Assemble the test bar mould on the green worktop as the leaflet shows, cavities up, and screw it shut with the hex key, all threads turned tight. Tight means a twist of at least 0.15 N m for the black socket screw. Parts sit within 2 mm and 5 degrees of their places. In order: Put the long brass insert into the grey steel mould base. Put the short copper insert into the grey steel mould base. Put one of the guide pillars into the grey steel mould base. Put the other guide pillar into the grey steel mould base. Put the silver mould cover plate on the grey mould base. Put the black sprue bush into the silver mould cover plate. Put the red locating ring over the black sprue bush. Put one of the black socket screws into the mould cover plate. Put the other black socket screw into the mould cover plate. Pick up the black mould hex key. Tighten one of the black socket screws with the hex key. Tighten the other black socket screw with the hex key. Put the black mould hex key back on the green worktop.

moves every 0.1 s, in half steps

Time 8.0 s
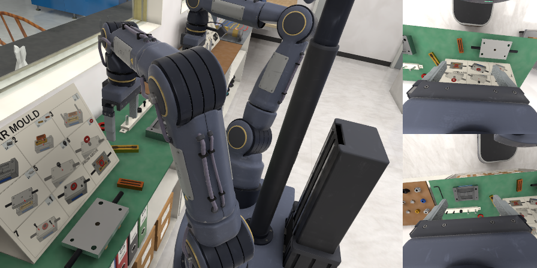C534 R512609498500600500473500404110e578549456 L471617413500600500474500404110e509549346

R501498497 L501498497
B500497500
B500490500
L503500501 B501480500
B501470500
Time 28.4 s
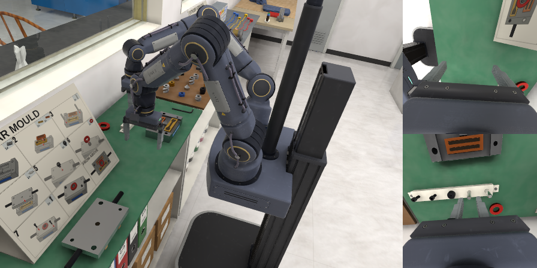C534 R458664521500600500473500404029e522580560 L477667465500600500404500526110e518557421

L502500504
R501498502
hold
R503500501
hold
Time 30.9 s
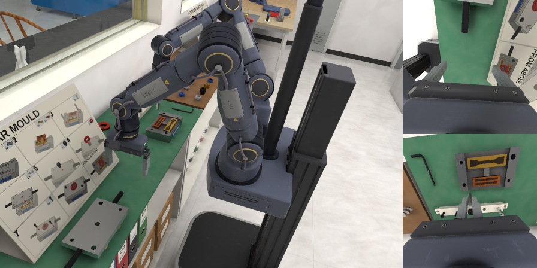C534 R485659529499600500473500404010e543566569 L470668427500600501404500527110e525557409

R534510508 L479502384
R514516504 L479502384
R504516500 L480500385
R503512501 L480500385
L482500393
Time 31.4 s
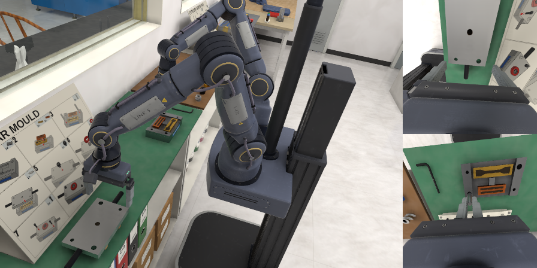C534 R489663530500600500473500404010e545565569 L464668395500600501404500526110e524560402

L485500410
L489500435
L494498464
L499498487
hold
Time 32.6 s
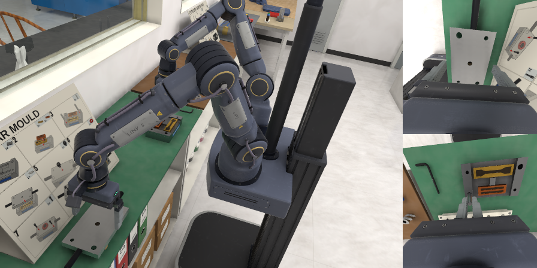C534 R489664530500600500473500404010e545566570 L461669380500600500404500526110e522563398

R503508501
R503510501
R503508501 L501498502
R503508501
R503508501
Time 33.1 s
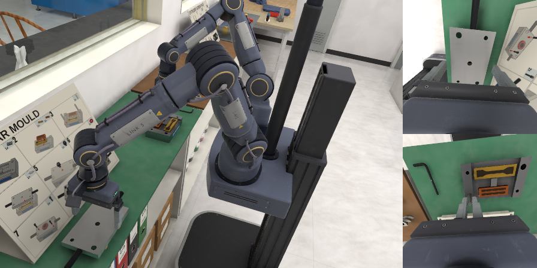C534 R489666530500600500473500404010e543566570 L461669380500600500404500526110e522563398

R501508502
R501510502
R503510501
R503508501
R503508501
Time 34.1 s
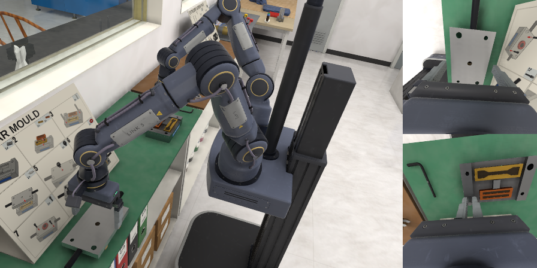C534 R489671530500600500473500404010e541568570 L461669380500600500404500526110e522563398

hold
hold
R503498501
hold
hold
hold
R501500502500500500515
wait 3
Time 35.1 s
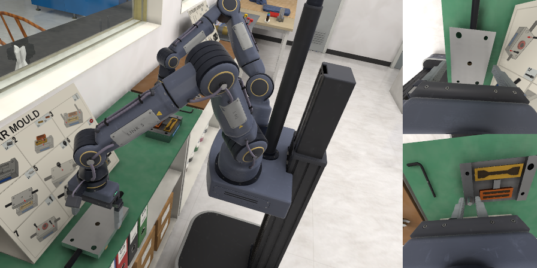C534 R489671530500600500473500404025e541568570 L461669380500600500404500526110e522563398

R503496501
R503480501
R499462498
R470464478
R434474459
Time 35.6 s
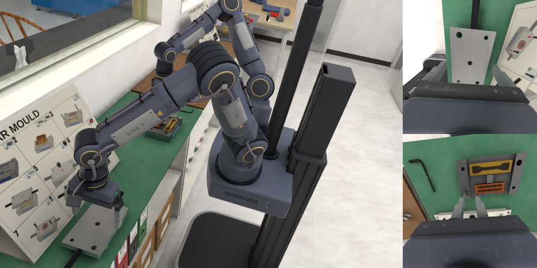C534 R484665527500600500473500404025e541567568 L461669380500600500404500526110e522563398

R413488445
R406498442500500500504
R405502440
R412502444
R430502456
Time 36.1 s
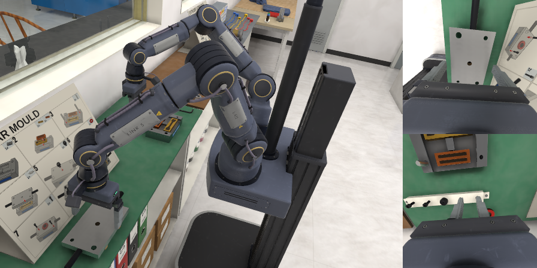C534 R459664511501600500473500404029e521578555 L461669380500600500404500526110e522563398

R452502472e463534470
R479500487e482520487
R494498497
hold
hold
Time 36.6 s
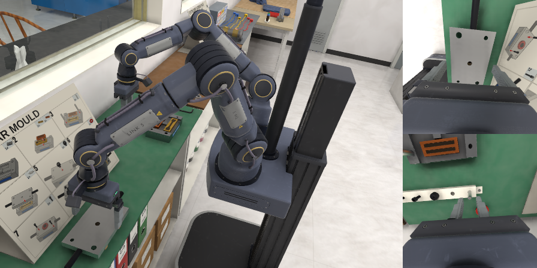C534 R454664508500600500473500404029e517583551 L461669380500600500404500526110e522563398

R503514501
R501530502
R501536502
R504530503500498500470
R504516503
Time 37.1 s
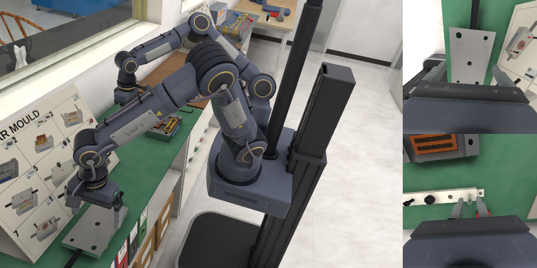C534 R454672508500600500474500403029e515585551 L461669380500600500404500526110e522563398

R503504501
hold
hold
hold
R503494501
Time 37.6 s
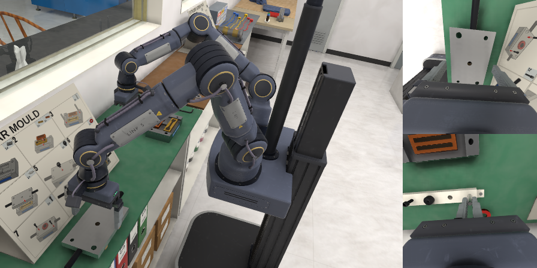C534 R454672508500600500474500403010e515586550 L461669380500600500404500526110e522563398

R503472501
R511450499
R550450484
R594462468e548444512
R619472459e554442511
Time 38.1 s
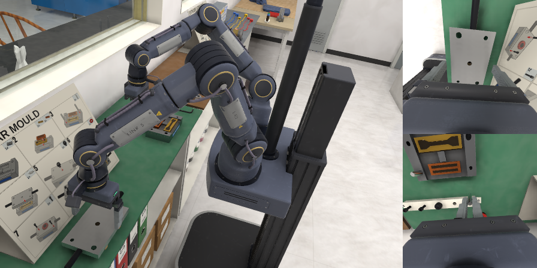C534 R468662503500600500474500403010e522577552 L461669380500600500404500526110e522563398

R625480458e554446507
R620486461e548454501
R609492462e541462496
R573502476e522480495
R541510487
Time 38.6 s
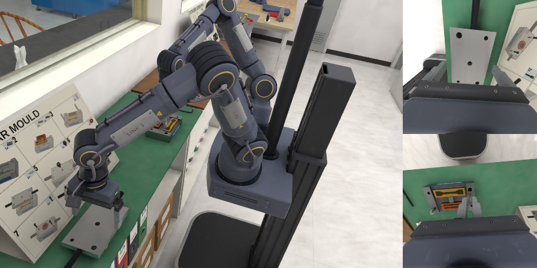C534 R494660495500600500474500403010e534565552 L461669380500600500404500526110e521563398

R518516495
R506518499
R503510501
hold
hold
hold
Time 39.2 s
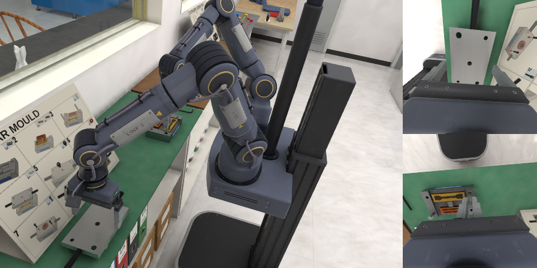C534 R495663494500600500474500403010e533566551 L461669380500600500404500526110e522563398

R501500502499500503500
R501502502
R501506502
R501508502
R504508503
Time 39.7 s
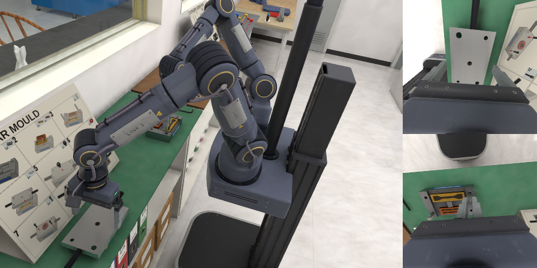C534 R495665494499600500474500403010e532566551 L461669380500600500404500526110e522563398

R504508503
R503508501
R501508502
R501508502
R501510502
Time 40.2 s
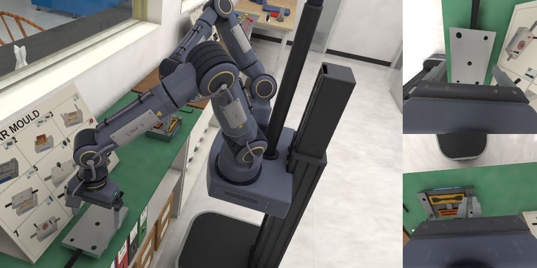C534 R495667494499600500474500403010e531567550 L461669380500600500404500526110e522563398

R503510501
R503508501
R501508502
R501508502
R501508502
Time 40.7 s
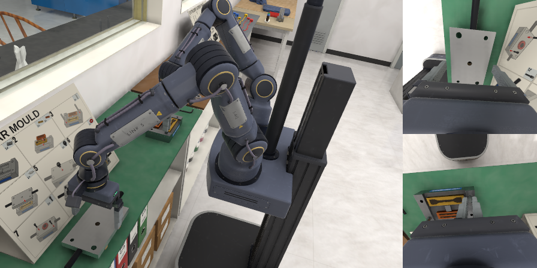C534 R495670494499600500474500403010e530568550 L461669380500600500404500526110e521563398

R501508502
hold
hold
L503518501
L504538503498502501500
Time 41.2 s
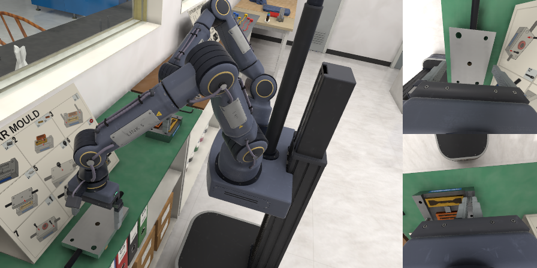C534 R495671494499600500474499403010e529568550 L461670380500600500404500526110e521564398

L504544503
L501538502
L501522502
hold
hold
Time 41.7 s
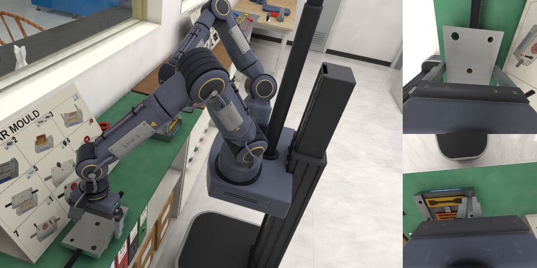C534 R495671494500600500474500403010e529568550 L461678380500600500404500527110e517567396

R503500501501500502515 L503498501500500500460
L503498501500500500460
L503498501500500500460
hold
hold
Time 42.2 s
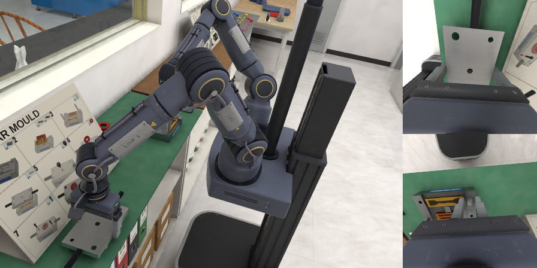C534 R495671494499600500474500403025e529568549 L461679380500600500404500527100e517567396

L501498502500500500460
R503496501 L501496502500500500490
R501484502 L504484507500500500490
R501470506 L505470518500500500490
R496462525 L511462544
R489466550 L517460573
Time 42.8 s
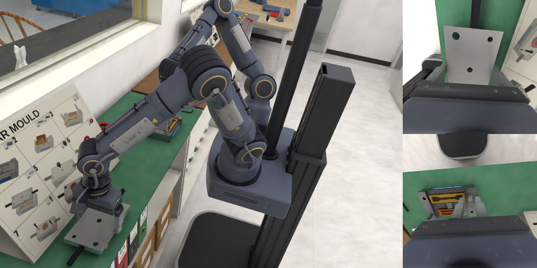C534 R494667495499600500474500403025e533566551 L462677383500600500404500527100e519565398

R480480575e522500547 L524466594
R474492590499502498516 L524458601
R471498596 L525474603
R470498599 L526470605
R470500599 L528490608500500500460
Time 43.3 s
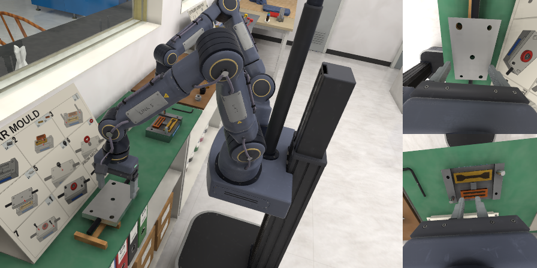C534 R487663519500600499473499404029e539566564 L468670411500600499404500527090e526558406

R477500574 L522500581500500500460
R491500533 L512502534502500499460
hold
hold
L502500499500500500460
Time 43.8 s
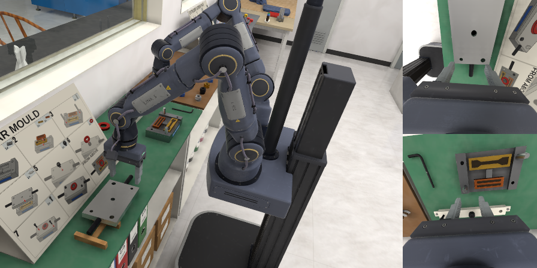C534 R483663529500600500473500404041e541567568 L471670421500600500404500527065e526557408

L503498501500500500460
L503498501500500500460
L503498501500500500460
L503498501500500500460
L502498499500500500467
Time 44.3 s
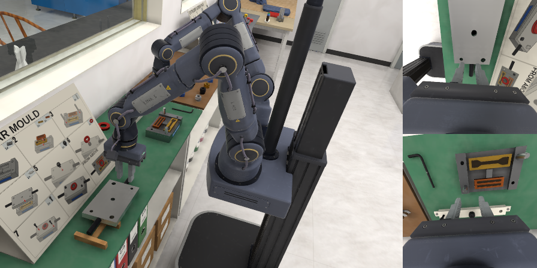C534 R483663529500600500473500404041e541567568 L471670422500600500404500527019e526557408

hold
hold
L497496486496498502540
L493494470495498503540
L489496463493498504540
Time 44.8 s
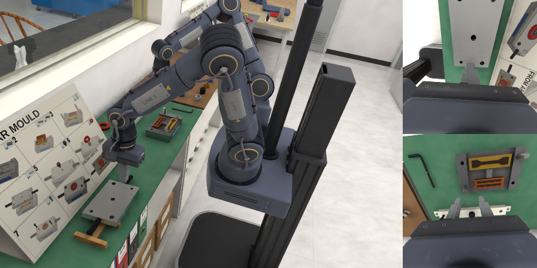C534 R483664529500600500473500404041e541567568 L470669418499600498403500526006e526557407

L488498458492496502540
L489500460492496502540
L489500460492496502540
L489502463493498504540
L492504468495498503540
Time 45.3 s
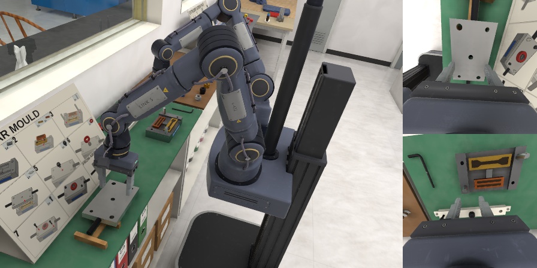C534 R483663529500600500473500404041e541567568 L466670408497600491403499523078e525558407

L496502480496498502532
hold
L502498499
hold
L503502501
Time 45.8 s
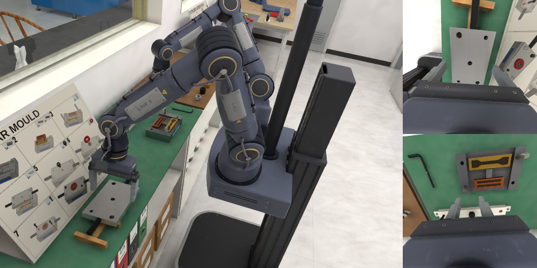C534 R483663529500600500473500404041e541567568 L465670405497599490403499522110e525558406

L502518499
L501536497499500498500
L500544496
L500538496
L503524496
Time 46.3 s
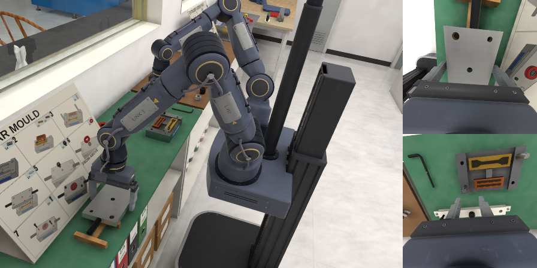C534 R483664529500600500473500404041e541567568 L465680404498599489403500522110e518561406

hold
hold
L503496501500500500460
L503498501500500500460
L501498502498500501460
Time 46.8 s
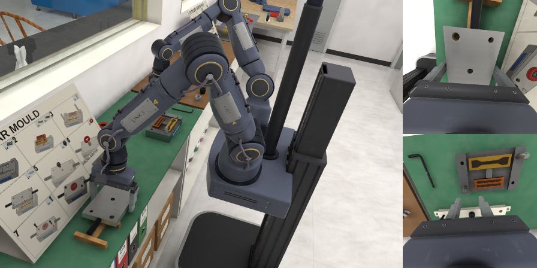C534 R483663529500600500473500404041e541567568 L465680404497599489403500522100e517562406

L501498502498500501460
L503498501500500500490
L503498501500500500490
L503498501500500500490
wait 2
L503492501
L504486503502500499500
L504478503508500498500
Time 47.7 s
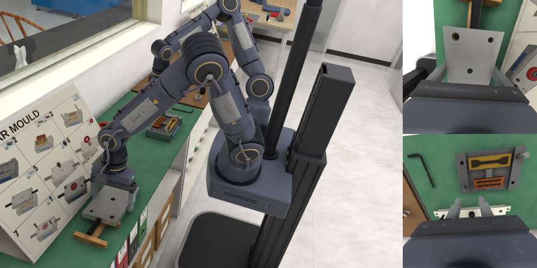C534 R483664529500600500473500404041e541567568 L465680404497599489403500523100e518562406

L503472505512500498500
L500470504512500498500
L500470504511500499500
L499476503507500501500
hold
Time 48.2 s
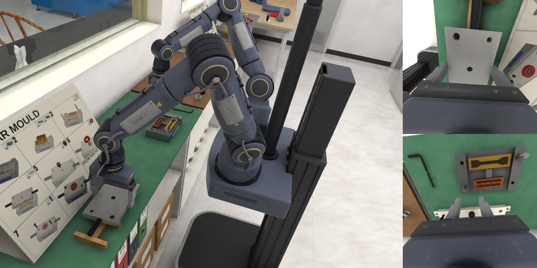C534 R483663529500600500473500404041e541567568 L465677404500600500403500523100e521561403

hold
L501490502496500502500
L501492502494500501500
L502494504494500501500
L504496503494500501500
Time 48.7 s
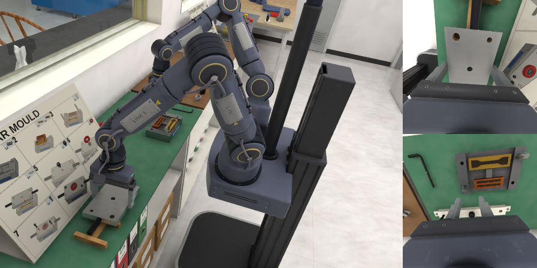C534 R483663529500600500473500404041e541567568 L465678404499600495403500522100e520561404

L504496503494500501500
L504498503494500501510
hold
hold
hold
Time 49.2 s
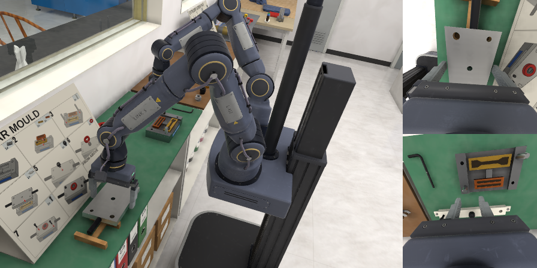C534 R483664529500600500473500404041e541567568 L465677405498600492403499522110e519561406

R501498497500498500494 L504498500
R499502473498488501500 L504482498497500499500
R495504446498474501500 L501466493496500500500
R490508412498458501500 L494466473
R486510384496446502500 L492476452
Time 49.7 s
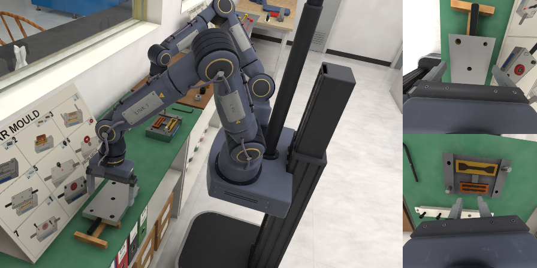C534 R481665514500600498497498400035e534570564 L464671401498599490403500522110e523559406

R485512369496440502500 L489486442
R486512366496438505500e432542439 L488490441498500501460
R487512368496438505500e436546435 L489492438498500501460
R488512370496440505500e442546424 L489492440500500500460
R486512366496438505500e446548415 L488494445500500500460
